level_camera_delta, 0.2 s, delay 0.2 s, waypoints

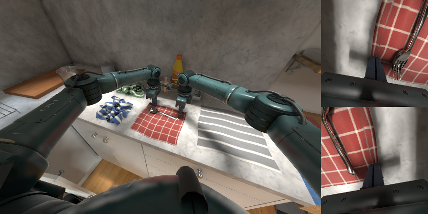R 117 434 448, -1 100 1, 38 -1 92, 2. L -37 434 512, 0 100 1, -37 1 -93, 2. Base. Head 12 42. Camera 1359, 0 67 74, 100 0 0

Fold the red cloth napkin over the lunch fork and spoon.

R500495495500500499501 L500495495500500501501 B500500500 E501500
